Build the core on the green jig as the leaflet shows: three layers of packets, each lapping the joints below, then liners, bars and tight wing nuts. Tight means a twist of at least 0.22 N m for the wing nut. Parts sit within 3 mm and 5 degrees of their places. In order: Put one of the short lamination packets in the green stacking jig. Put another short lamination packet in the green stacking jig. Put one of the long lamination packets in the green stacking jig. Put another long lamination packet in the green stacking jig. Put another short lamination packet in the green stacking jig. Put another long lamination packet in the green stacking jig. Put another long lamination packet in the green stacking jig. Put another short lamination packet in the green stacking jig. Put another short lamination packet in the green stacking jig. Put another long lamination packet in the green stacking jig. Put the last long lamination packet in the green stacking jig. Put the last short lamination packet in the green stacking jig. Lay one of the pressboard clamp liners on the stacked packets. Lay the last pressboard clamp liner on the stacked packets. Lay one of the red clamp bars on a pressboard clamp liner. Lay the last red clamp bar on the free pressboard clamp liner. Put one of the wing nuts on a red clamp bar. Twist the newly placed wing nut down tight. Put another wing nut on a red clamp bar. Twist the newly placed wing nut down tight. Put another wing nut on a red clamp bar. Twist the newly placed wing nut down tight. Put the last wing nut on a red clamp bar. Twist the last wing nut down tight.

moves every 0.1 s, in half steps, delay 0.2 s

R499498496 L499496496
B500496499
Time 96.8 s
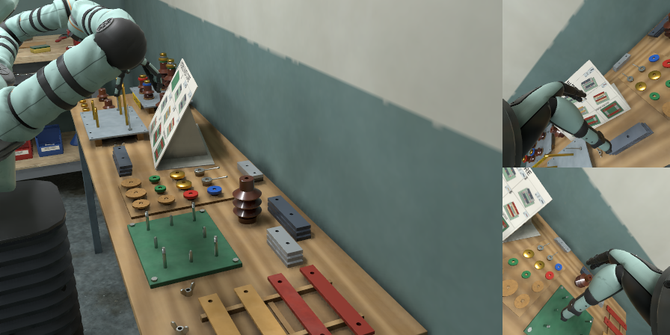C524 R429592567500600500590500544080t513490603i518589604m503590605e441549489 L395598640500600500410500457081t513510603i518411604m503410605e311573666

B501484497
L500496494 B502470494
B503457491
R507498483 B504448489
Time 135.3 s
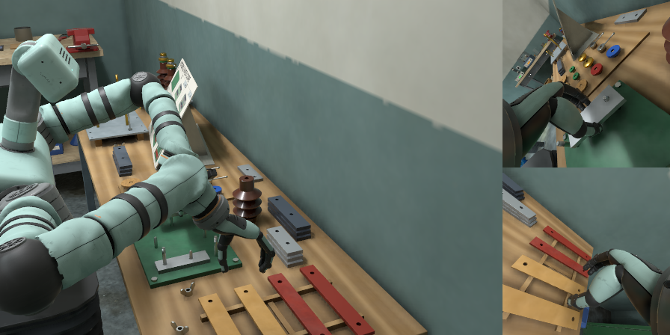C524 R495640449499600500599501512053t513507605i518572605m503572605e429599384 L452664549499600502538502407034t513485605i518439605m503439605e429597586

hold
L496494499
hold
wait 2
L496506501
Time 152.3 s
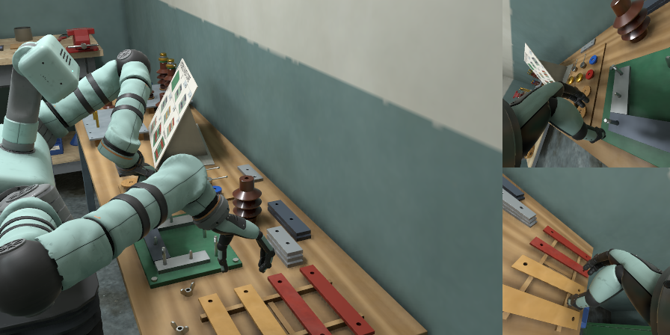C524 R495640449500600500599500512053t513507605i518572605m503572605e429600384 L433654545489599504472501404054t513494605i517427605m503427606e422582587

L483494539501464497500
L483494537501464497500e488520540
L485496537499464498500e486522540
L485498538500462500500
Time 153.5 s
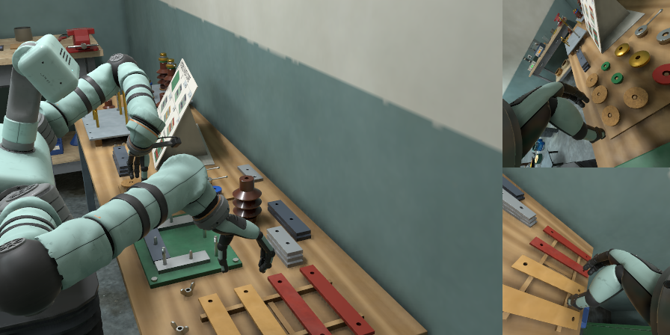C524 R495640449499600500599501512053t513507605i518572605m503572605e429600384 L424652570494600496554500416054t513494605i517427605m503427606e408590613

L485500537502464499500
L483498539501464497500
L483498539501464497500
L485498537502464499500
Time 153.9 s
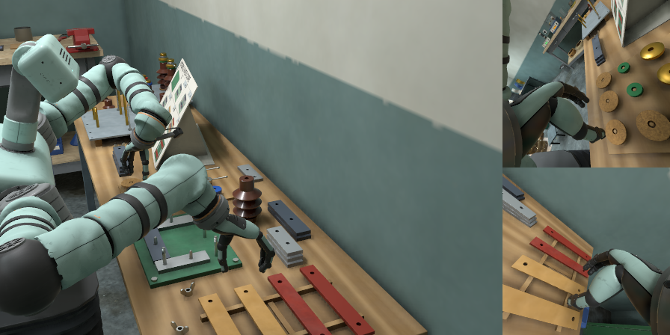C524 R495640449499600500599501512053t513507605i518572605m503572605e429600384 L421652578495600496576501434054t513494605i517427605m503427606e400593620

L485498537502464499500
L485498537504464499500
L485498537504464499500
L485498537502462499500
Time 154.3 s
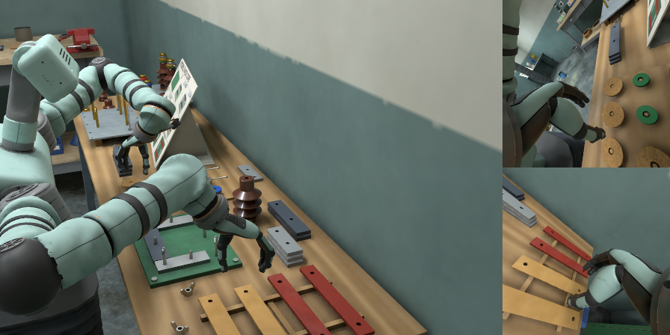C524 R495640449500600500599500512053t513507605i518572605m503572605e429600384 L418652586498600495591500458054t513494605i517427605m503427606e390595627

L485498537502464499500
L485496537502464499500
L485498537503464501500
L485498537503464501500
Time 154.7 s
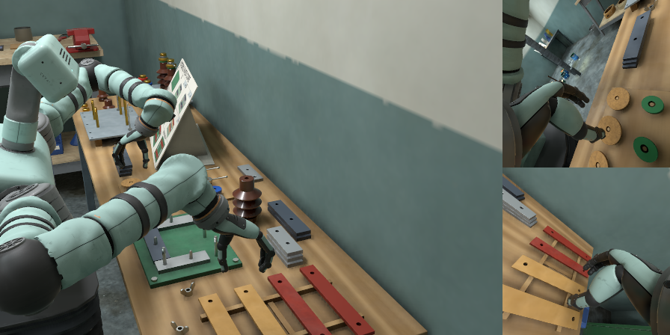C524 R495640449500600500599501512053t513507605i518572605m503572605e429600384 L415652595500600497599500486054t513494605i517427605m503427606e380597631

L484498535502464499500
L484498535504462499500
L481498544504468501500
L477498558503476501500
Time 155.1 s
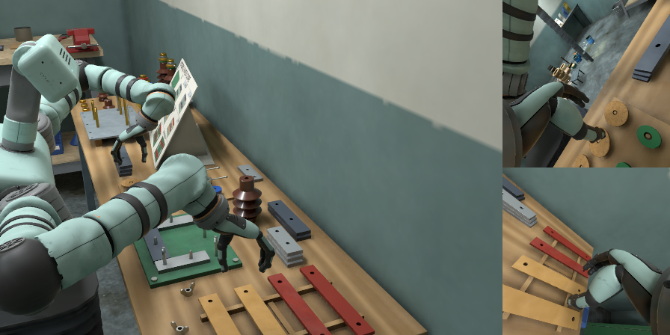C524 R495640449499600500599501512053t513507605i518572605m503572605e429600384 L412652603500600498599500514054t513494605i517427605m503427606e371599633

L473498572500484500500
L468498588
L463496598
L461496599
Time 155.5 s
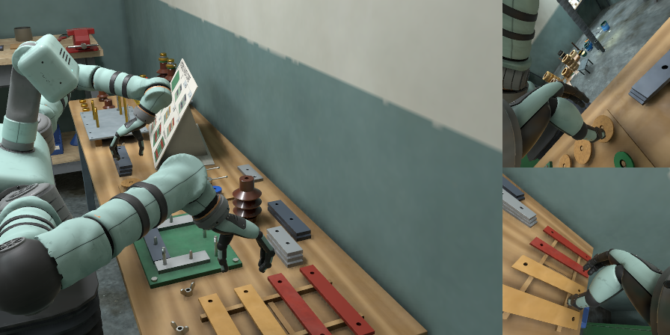C524 R495640449500600500599500512053t513507605i518572605m503572605e429600384 L407652616500600499594500534054t513494605i517427605m503427606e360599634

L463498600
L463502600
L465508591
L470516577
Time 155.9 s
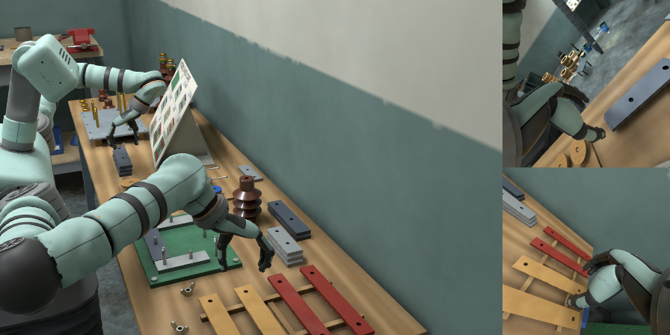C524 R495640449500600500599500512053t513507605i518572605m503572605e429600384 L399652638500600498594500534054t513494605i517427605m503427606e352598633

L481522552
L491526524
L496520506
L498506501
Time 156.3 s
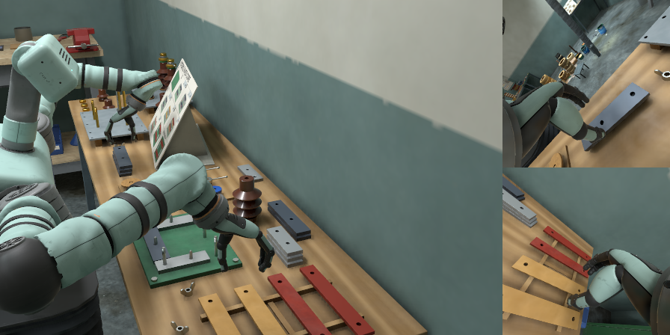C524 R495640449500600500599500512053t513507605i518572605m503572605e429600384 L393656655500600498594500534054t513494605i517427605m503427606e351599633

L499498498502500499500
hold
hold
L492520496501500502500
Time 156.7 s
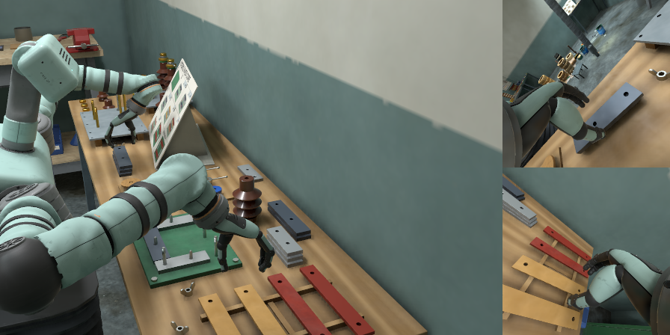C524 R495640449500600500599500512053t513507605i518572605m503572605e429600384 L393659656500600499594500534054t513494605i517427605m503427606e351600634

L489540493499500504500
L492542494
L495532497t500498500i500503500m500503500
L497520499t500497500m500501499
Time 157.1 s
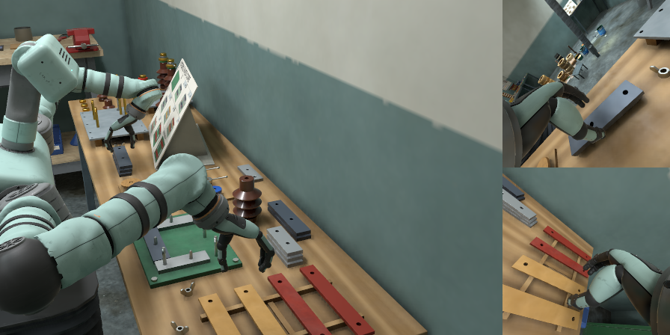C524 R495640449500600500599500512053t513507605i518572605m503572605e429600384 L392664655498600499594502534054t513494605i517427605m503427606e352601634

L499512498t500488499i500508500m500504499
Lt500499500i500501500m500501500
Lt500489499i500508500m500505500
Lt500504500i500498500m500500501
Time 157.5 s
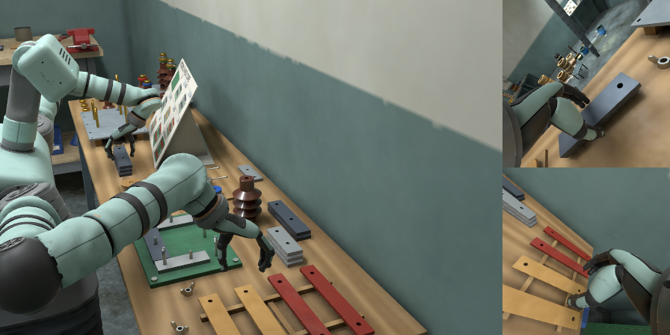C524 R495640449500600500599500512053t513507605i518572605m503572605e429600384 L391670655498600499594502534048t513490605i517431605m503429605e353602634

Lt500496500i500505500m500505500
Lt500502500i500505500m500505500
Li500505500
Li501500500m500505500
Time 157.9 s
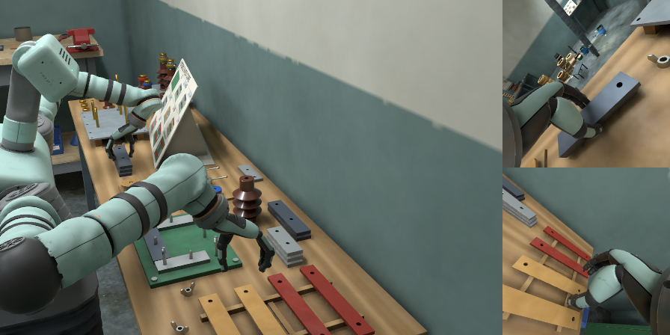C524 R495640449500600500599500512053t513507605i518572605m503572605e429600384 L391670655498600499594502534042t513487604i517434605m504432606e353602634

Li500499500m500505500
Lt500495499i500504499m500502499
Lt501484498i500512498m500505498
L498498501t502475494i499518496m500508497
Lt502474493i499518495m500510497
Lt502473493i499519495m500511497
hold
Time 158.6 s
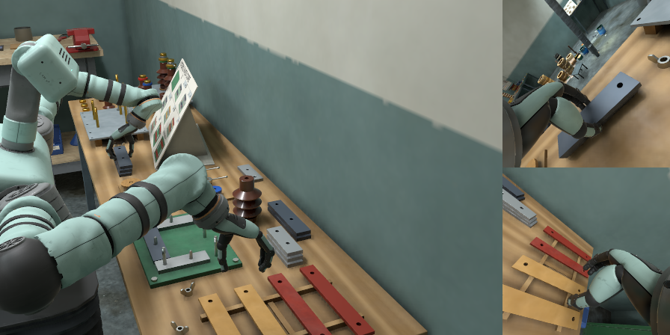C524 R495640449500600500599500512053t513507605i518572605m503572605e429600384 L391670655498600499594502534035t513485604i517438605m503437605e353602634

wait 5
L499478498500504500500
L501458496500510500500
L508444485500520500500
L514436472501532502500
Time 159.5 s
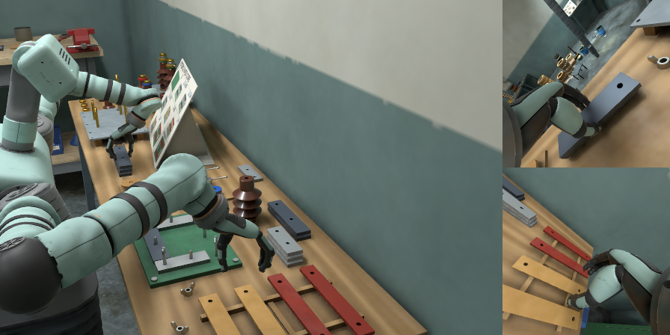C524 R495640449499600500599501512053t513507605i518572605m503572605e429600384 L391669655498600499595502533034t512485604i517439605m503438605e352602634

L520444460501536502500
L526458451500536500500
L531470448500536500500
L533476445500536500500e527484498
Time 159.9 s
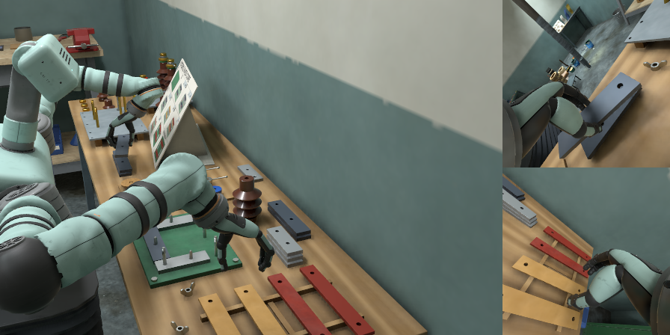C524 R495640449500600500599500512053t513507605i518572605m503572605e429600384 L394658650498600500599502512034t512485605i517439605m503438605e351599633

L533482445498536501500e530478496
L531484446498536501500e534478495
L530488444500536500500e538478494
L532490443500536500500e542478493
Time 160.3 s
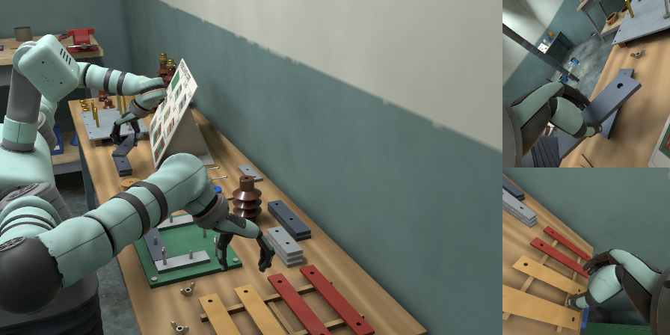C524 R495640449500600500599501512053t513507605i518572605m503572605e429600384 L402653638498600501599502484034t512485605i517439605m503438605e355595633

L532490443498536501500e544478492
L532492443497536499500
L533494445499536498500
L533494445499536498500
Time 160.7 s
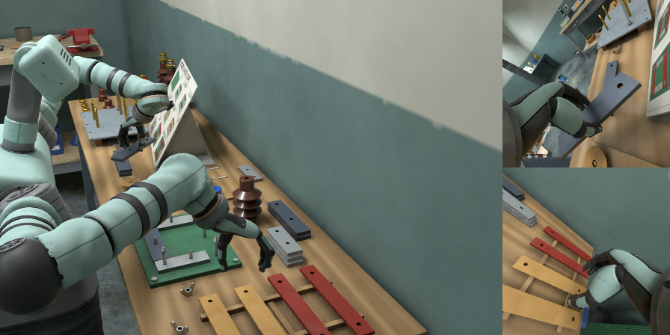C524 R495640449500600500599500512053t513507605i518572605m503572605e429600384 L409652626497600502590503457034t512485605i517439605m503438605e363591631

L532494443498536501500
L532494443498536501500
L533494445499536498500
L533494445499534498500
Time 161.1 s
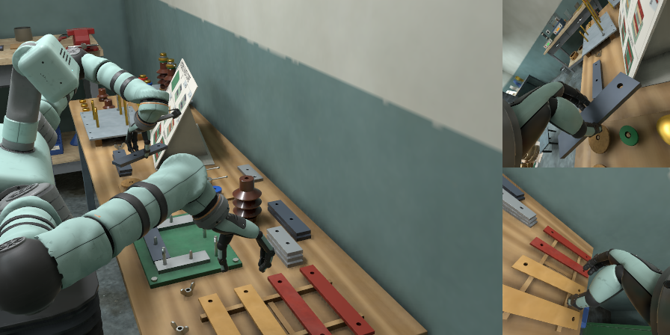C524 R495640449500600500599501512053t513507605i518572605m503572605e429600384 L417652614498600502574503433034t512485605i517439605m503438605e374588629

L533494445497534499500
L532494443498536501500
L532494443498536501500
L533494445499536498500
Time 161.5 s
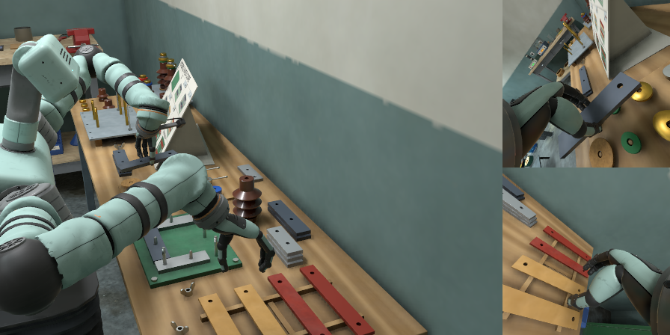C524 R495640449500600500599501512053t513507605i518572605m503572605e429600384 L425652602499600502554503416034t512485605i517439605m503438605e385586625

L533494445499538498500
L531494446497536499500
L531494446497536499500
L533494445500536500500
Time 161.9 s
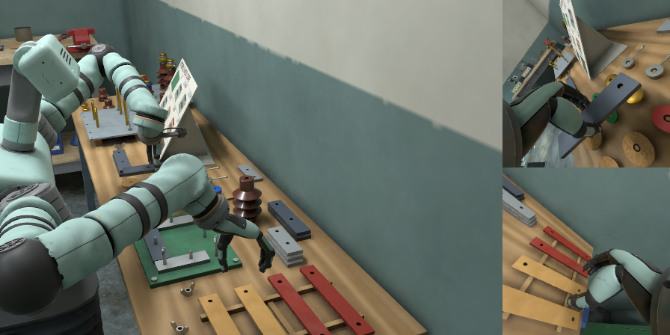C524 R495640449499600500599501512053t513507605i518572605m503572605e429600384 L432652589499600503528503404034t512485605i517439605m503438605e396584619

L533494445500536500500
L533494445497536499500
L531494446497536499500
L531494448497536499500
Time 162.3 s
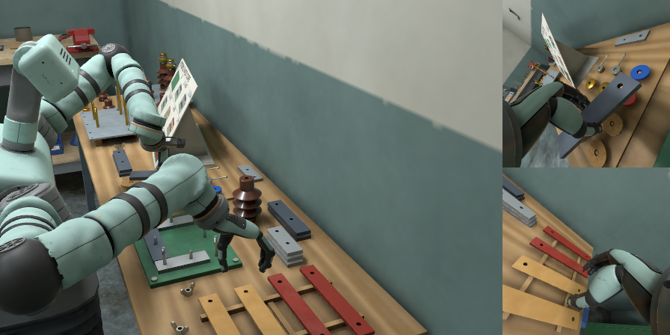C524 R495640449499600500599501512053t513507605i518572605m503572605e429600384 L440652577499600503500503400034t512485605i517439605m503438605e405583611

L531494448497536499500
L533494445499536498500e529510474
L533494445499538498500e528510470
L531494448498538501500
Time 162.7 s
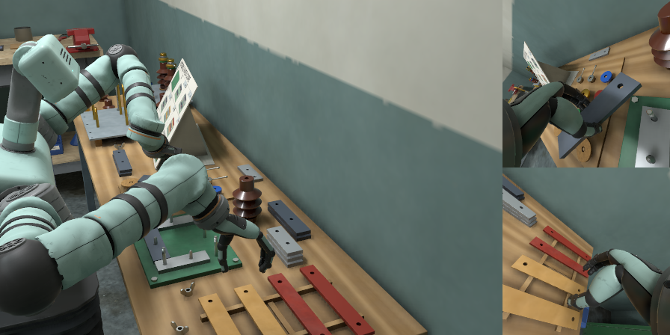C524 R495640449499600500599501512053t513507605i518572605m503572605e429600384 L447652565500600502473502404034t512485605i517439605m503438605e412582604

L531494448498536501500
L533492447499536498500
L533492447499536498500
L531492448497536499500
